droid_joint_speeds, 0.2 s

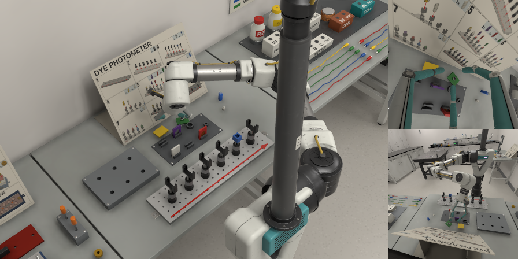R joints 93 41 -82 99 -127 94 -31, 681 -202 96, 49 -29 -82, -14 -96 26, 54, tips 0 -34 200, 29 17 199, -28 16 199. Torso joints 268. Base. Camera -328 556 1406, 51 -43 -75, -65 -76 0

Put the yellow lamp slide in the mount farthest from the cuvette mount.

[-0.20, -0.08, 0.34, -0.27, 0.13, 0.11, 1.30, 0.69, 0.000, 0.000, 0.000, 0.000, 0.000, 0.000, 0.000, 0.000, 0.000, 0.000, 0.000, 0.000, 0.00]
